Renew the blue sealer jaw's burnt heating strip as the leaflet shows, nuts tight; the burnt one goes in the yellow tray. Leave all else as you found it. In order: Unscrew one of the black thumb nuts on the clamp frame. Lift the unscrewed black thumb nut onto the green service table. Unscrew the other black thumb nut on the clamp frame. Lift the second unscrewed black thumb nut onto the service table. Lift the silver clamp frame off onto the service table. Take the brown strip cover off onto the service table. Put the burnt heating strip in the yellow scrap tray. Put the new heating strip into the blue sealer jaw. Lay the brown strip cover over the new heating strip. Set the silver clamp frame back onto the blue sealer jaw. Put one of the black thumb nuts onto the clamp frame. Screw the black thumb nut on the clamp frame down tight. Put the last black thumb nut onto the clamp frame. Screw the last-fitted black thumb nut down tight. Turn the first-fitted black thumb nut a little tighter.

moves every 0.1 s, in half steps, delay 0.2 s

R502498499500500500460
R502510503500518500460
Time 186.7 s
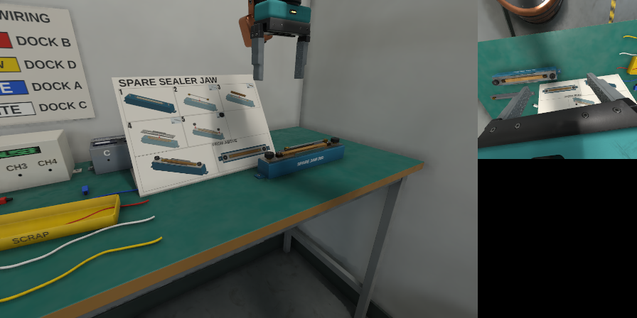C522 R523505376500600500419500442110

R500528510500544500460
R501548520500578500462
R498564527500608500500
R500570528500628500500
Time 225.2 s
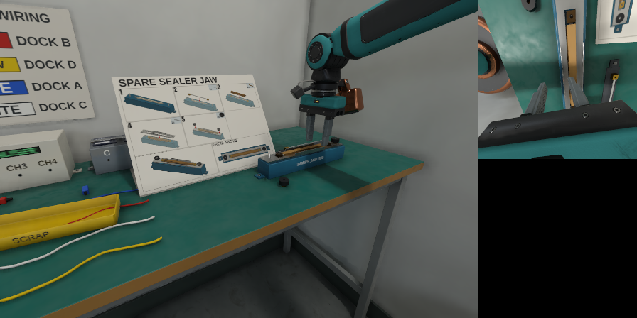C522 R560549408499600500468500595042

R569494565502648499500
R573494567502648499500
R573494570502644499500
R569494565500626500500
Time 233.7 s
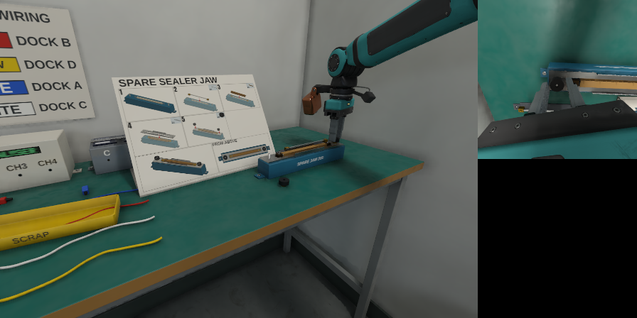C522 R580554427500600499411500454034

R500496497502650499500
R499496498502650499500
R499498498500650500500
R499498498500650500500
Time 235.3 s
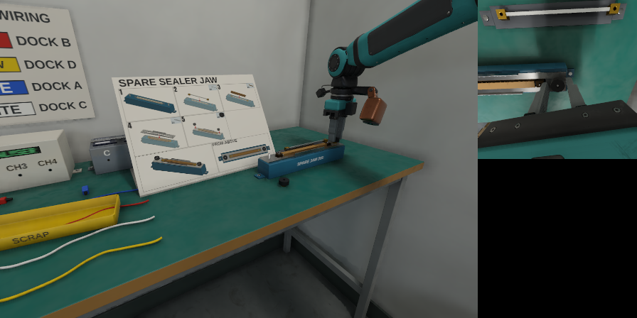C522 R580554427500600500585499552034

hold
hold
R500496497500492500483
R500498497500478500500
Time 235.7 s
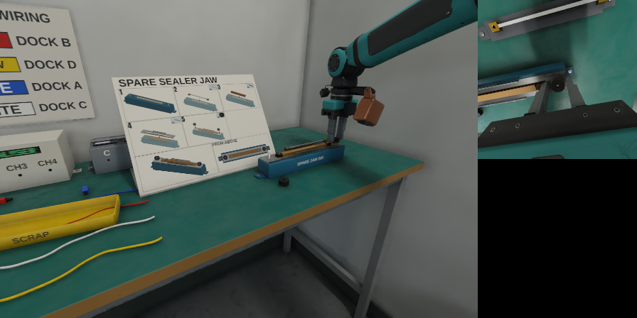C522 R580555427500600500587500550034

R499498498500440500500
R499496498500402500500
R499496498500370500500
R499496498500356500500
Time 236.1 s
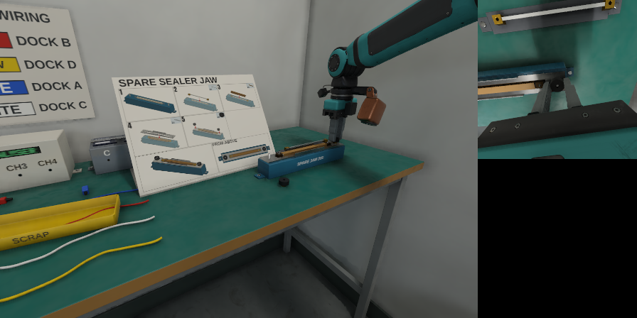C522 R580554427500600500572500569026

R499496498500350500500
R499496498500350500500
R499496498500350500500
R499496498500350500500
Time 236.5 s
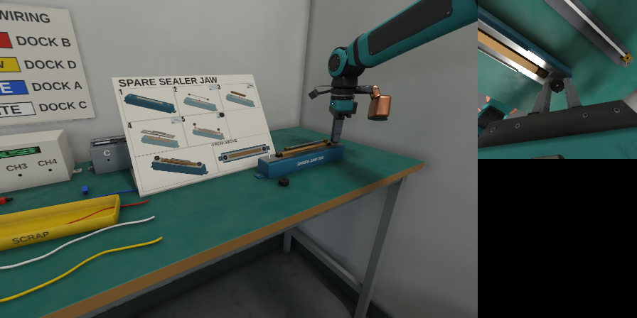C522 R580554427500600500502500600026

R499496498499350498500
R499496498499348498500
R499496498499348498500
R499496498500348500500
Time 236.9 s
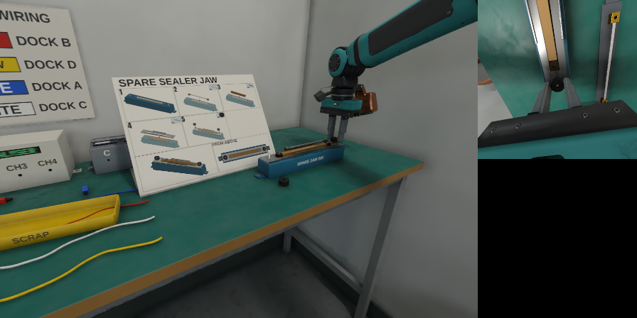C522 R580554427500600500429500571026

R499496498500350500500
R499496498500350500500
R499496498500350500500
R499496498500348500500
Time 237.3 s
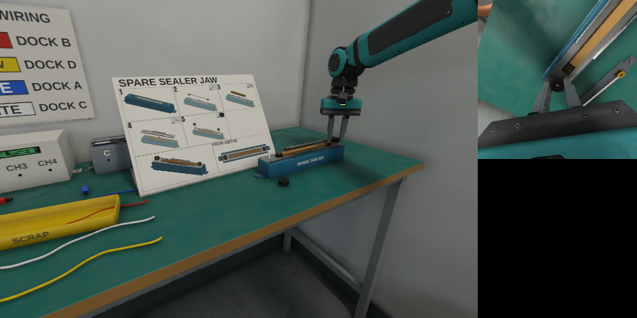C522 R580554427500600500400500497026

R499496498500348500500
R499496498500348500500
R499496498500350500500
R499496498500350500500
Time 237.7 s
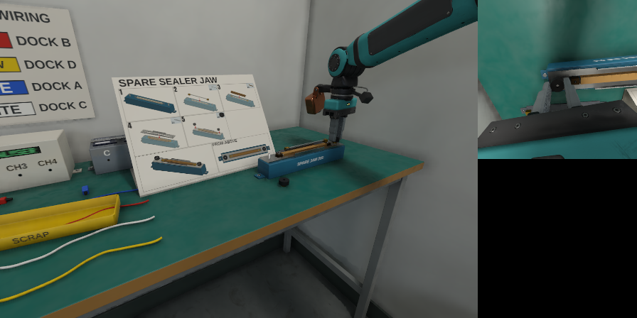C522 R580554427500600500442500419026

R499496498500350500500
R499496498500348500500
R499496498500348500500
R499496498500348500500
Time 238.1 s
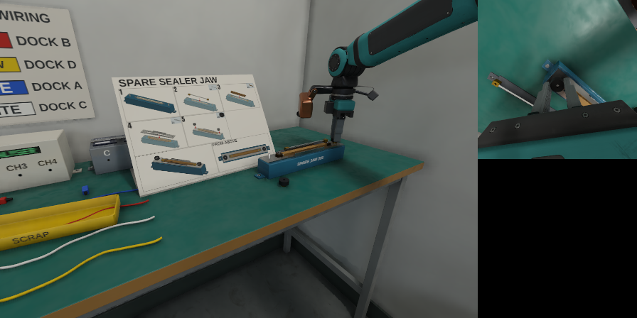C522 R580554427500600500508500400026

R499496498500350500500
R498496497500350500500
R498496497500350500500
R498496497500356500500
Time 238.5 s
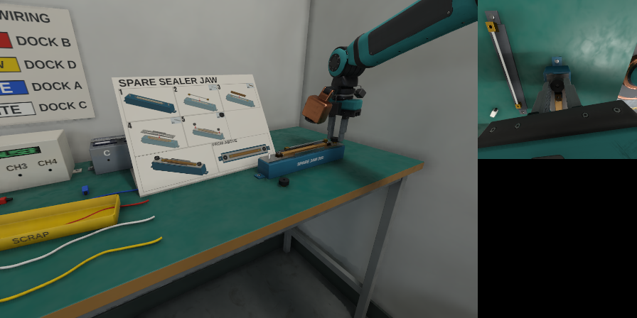C522 R580554427500600500578500438026

R499498498500394500500
R499498498500438500500
hold
hold
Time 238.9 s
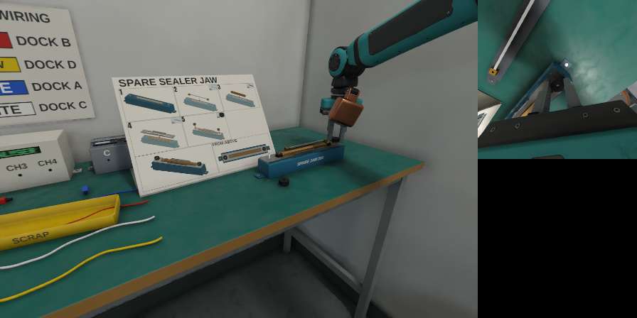C522 R580554427500600500600500498026

hold
hold
R498498497500508500510
R498498497500522500508
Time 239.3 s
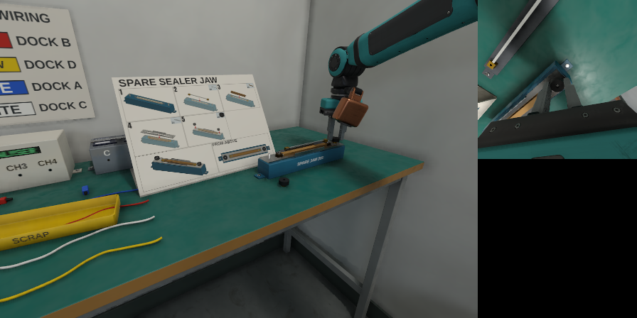C522 R580554427500600500600500500028

R500496497500560500500
R500496497500598500500
R500496497500628500500
R500498497500642500500
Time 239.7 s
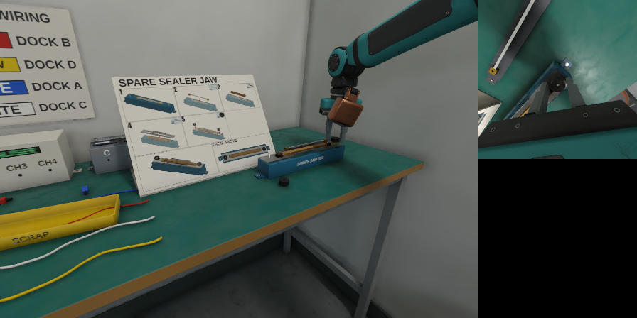C522 R580554427500600500597500476034

R500498497500648500500
R500498497500650500500
R500498497500650500500
R499498498502650499500
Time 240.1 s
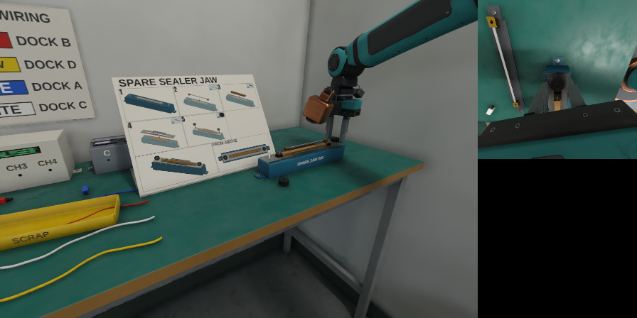C522 R580554427500600500543499410034

R499496498502650499500
R499496498502650499500
R500496497503650500500
R500498497503650500500
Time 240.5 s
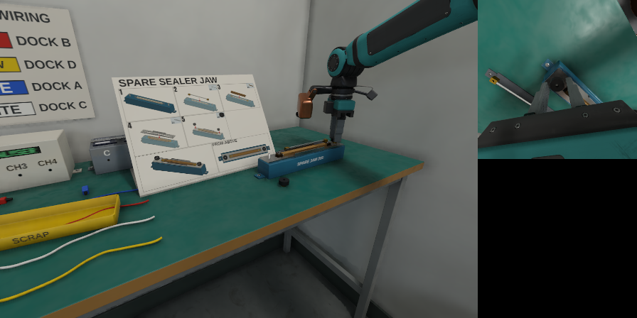C522 R580554427501600499473500404034

R500498497503650500500
R500498497500650500500
R502498499500650500500
R502498499500648500500
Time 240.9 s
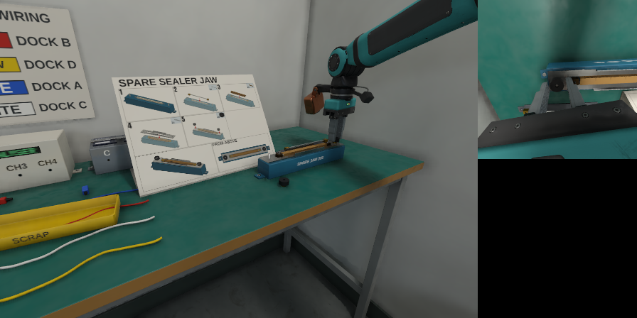C522 R580554427500600500411500454034

R499496498502648499500
R499496498502650499500
R499496498502650499500
R500498497500650500500
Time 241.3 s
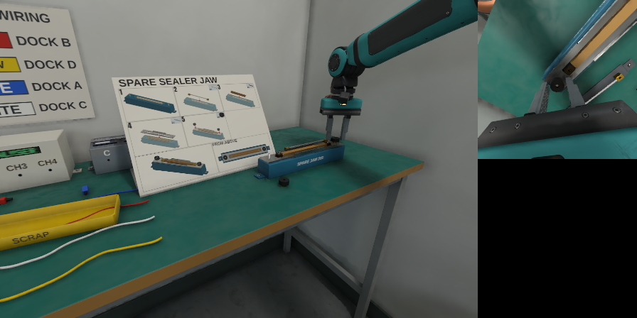C522 R580554427500600500409500542034

R500498497500650500500
R500498497500650500500
R499498498500650500500
R499498498500650500500
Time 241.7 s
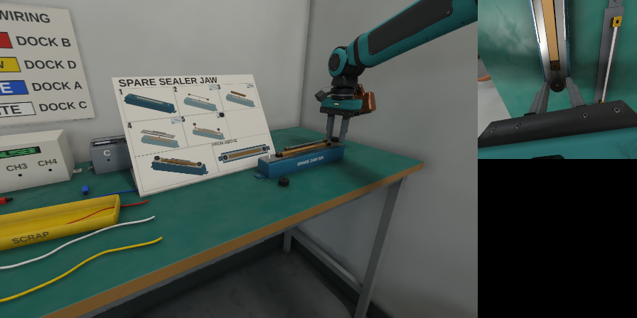C522 R580554427500600500468500595034

R499498498500650500500
R500498497500650500500
R500498497500648500500
R500498497500642500500
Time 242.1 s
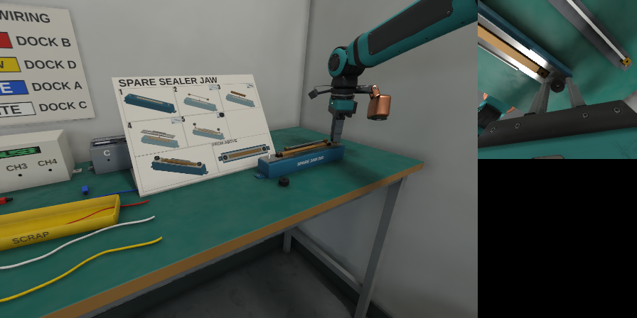C522 R580554427500600500538500593034

R500496497500604500500
hold
R500496500500524500500
hold
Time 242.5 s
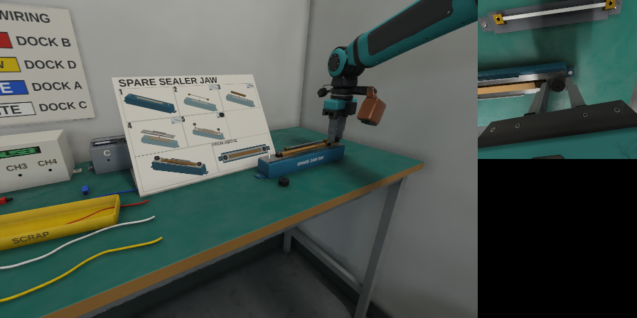C522 R580554427500600500585499553034

hold
R500498497
R500498497500498500483
R500498497500492500500
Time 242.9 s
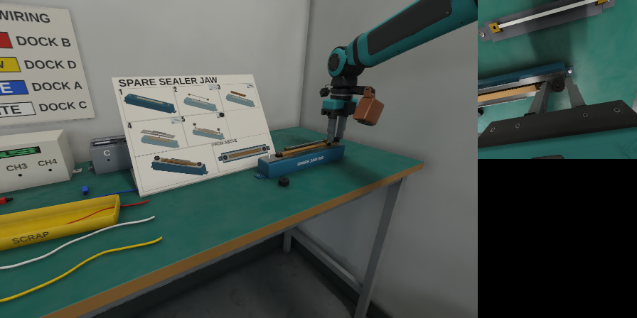C522 R580554427500600500587500550034

R499498496500478500500
R499498496498442501500
R500498497498402501500
R500498497498370501500
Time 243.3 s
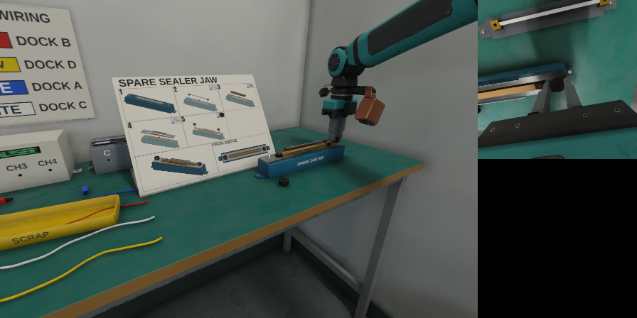C522 R580554427500600500581499558026

R500498497500356500500
R500498497500352500500
R499498498500350500500
R499498498500350500500
